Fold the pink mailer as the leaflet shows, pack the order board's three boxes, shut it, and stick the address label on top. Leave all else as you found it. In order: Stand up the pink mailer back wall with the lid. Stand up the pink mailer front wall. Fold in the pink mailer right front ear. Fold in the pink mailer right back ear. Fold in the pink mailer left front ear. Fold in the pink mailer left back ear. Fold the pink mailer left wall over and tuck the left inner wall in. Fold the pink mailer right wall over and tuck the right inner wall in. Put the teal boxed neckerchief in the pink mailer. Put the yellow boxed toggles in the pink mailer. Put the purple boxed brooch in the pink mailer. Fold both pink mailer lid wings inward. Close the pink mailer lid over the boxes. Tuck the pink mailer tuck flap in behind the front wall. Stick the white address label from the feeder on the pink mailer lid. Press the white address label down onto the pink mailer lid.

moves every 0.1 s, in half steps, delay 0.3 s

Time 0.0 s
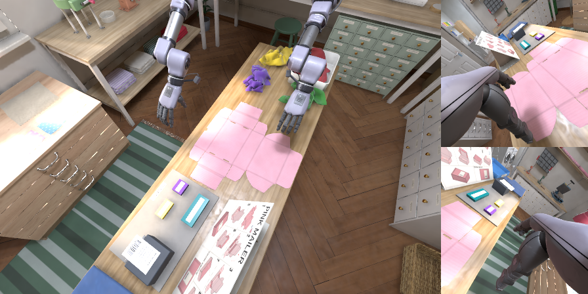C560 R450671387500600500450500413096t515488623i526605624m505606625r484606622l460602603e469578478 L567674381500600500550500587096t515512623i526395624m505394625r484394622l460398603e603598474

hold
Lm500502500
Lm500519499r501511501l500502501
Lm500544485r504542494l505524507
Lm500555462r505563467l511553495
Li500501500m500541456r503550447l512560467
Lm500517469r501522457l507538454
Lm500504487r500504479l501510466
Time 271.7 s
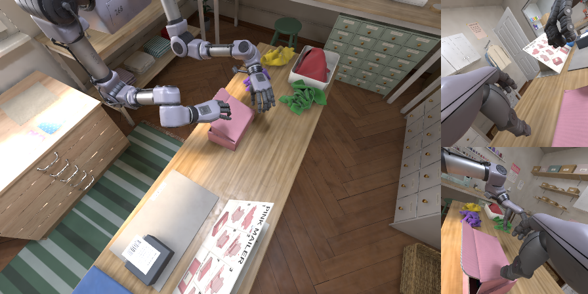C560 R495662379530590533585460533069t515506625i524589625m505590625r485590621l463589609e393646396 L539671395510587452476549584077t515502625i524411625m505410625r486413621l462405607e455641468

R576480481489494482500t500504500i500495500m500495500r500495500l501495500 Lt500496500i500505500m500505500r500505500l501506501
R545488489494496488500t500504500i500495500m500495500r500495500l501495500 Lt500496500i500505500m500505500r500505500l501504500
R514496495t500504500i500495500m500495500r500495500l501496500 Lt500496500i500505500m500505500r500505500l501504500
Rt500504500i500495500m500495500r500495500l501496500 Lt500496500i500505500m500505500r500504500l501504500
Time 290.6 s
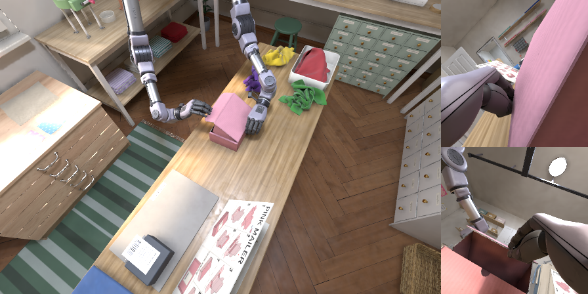C560 R484686406596522484522403497001t515539625i521553625m505557624r488557622l471553609e402655470 L531706387476585453538553576000t514456623i521450625m505451625r489449621l471448610e526638492

Rt500505498
Lt505477488
R504502501502500501500i500499499m500498499r500497499l500501500 Lt503485493i499509496m500504498
R507504500502502501500t500502499i500502500m500500499r500499499l499503500 Lt502494497i500504498m500501499
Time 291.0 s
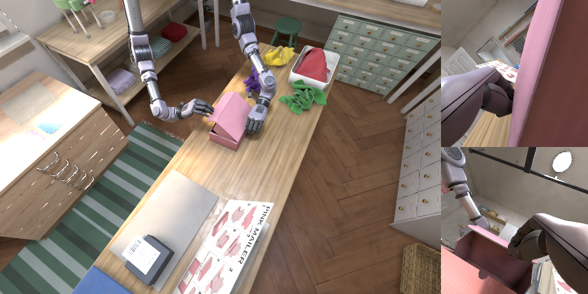C560 R485685405596525484525403496000t515543624i521553625m505558625r488558623l471553609e402655471 L530706388476585453538553576000t514456623i521450625m505451625r489449621l471448610e526638492

R507508500502504501500t500494499i501506500m500502500r500502499l499506500 Lt501501499i500500499m500499500
R508510499500504503500t500491500i501508501m500504501r500504500l498508500 Li500501500
R508510499t500491500r500503500 Li500501500
R508508499502504501500m500503501r500503500 Li500501500
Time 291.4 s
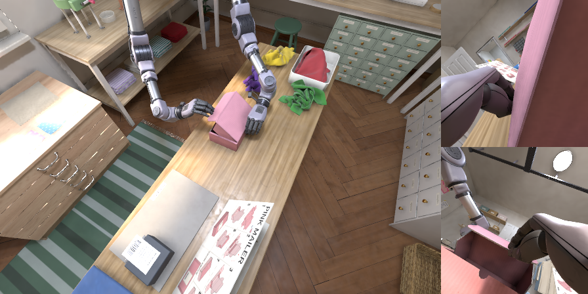C560 R486685405595526484525403496000t515542624i521554625m505558625r488558622l470554609e402656471 L530706388476585453538553576000t514457623i521450625m505450625r489449621l471448610e526638492

R510510500502504501500t500498500
R515514496
R518514493501500506500r500499500
R518510493503500517500 Lm500501500
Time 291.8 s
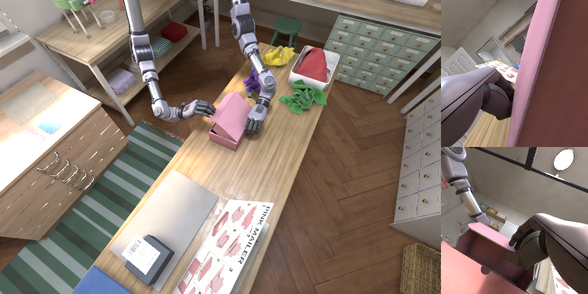C560 R487687405594527481526404495014t515532624i522561625m505561625r488562622l469562609e403656472 L530706387476585453538553575000t514459623i521449625m505450625r489449621l471448610e526638492

R514504495506500526500
R511502495508500533500
R511500495508500533500m500499500
R514502495507500535500
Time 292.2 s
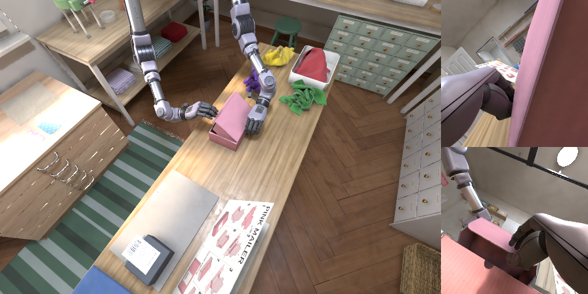C560 R490690403593532481531405494015t515532624i522561625m505562625r488562621l469562609e405656471 L530706387476585453538553575000t514459623i521449625m505450625r489449621l471448610e526638492

R515512493506502532500
R506530492505508524500r500502501
R500542493502510514500r500503501
R498530496502506507500
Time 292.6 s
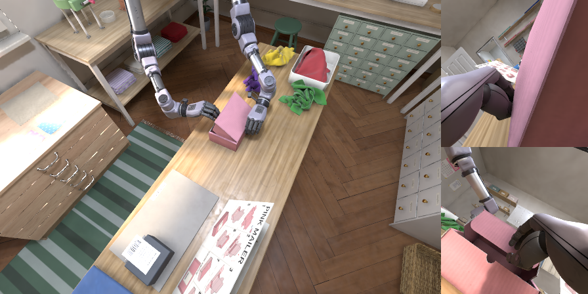C560 R491691403582555483554416489014t515532624i522561625m505561625r488560621l469562609e404658478 L530706387476585453538553576000t514459623i521449625m505450625r489449621l471448610e526638492

Rt499495502
Rt498490503r500502501
Rt498488504
R504506501t498484504i500503500m500503500r500505501l499503500
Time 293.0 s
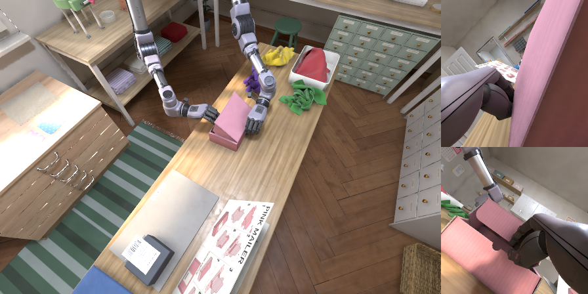C560 R491697401574564481562423484006t516540622i522561625m505561625r488561622l469562609e407658480 L530706387476585453538553576000t514459623i521450625m505450625r489449621l471448610e526638492

R500502503t497480504m500504500r499507500
R496502505t497478503i500503500r499507500
R494510505t497478503r499506500
R495514504t500498500r500504501 Lt501497500i500501500
R497520500t501507499
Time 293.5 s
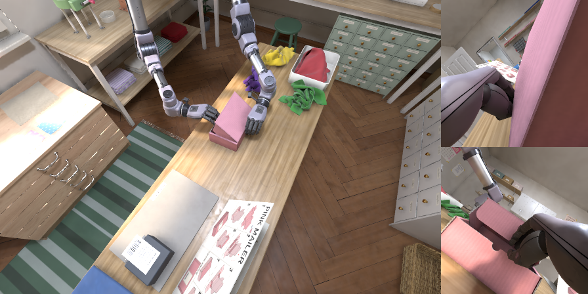C560 R491697401574564481562423484017t515532624i522564625m505564625r488565621l468565609e406658481 L530706387476585453538553575000t514459623i521449625m505450625r489449621l471448610e526638492

R500524500500500500500t501509499r500501501
R501522498t501506499r500499500 Li500502499
R501520498
R500512500r500498500 Li500502499
